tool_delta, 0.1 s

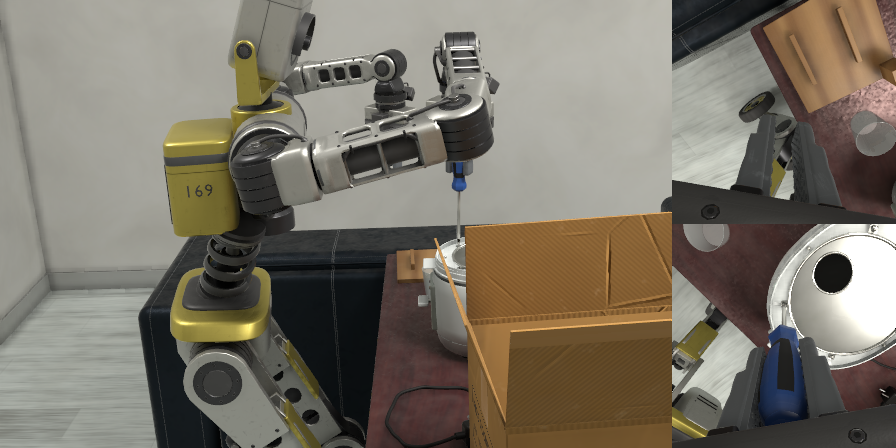R 187 493 1669, -3 100 2, 83 3 -55, 24. L 84 575 2014, -1 100 0, 72 0 -70, 15. Base. Camera 817, -2 33 94, 100 7 0

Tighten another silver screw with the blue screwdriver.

R500500505500500500476 L500500500 B500500500
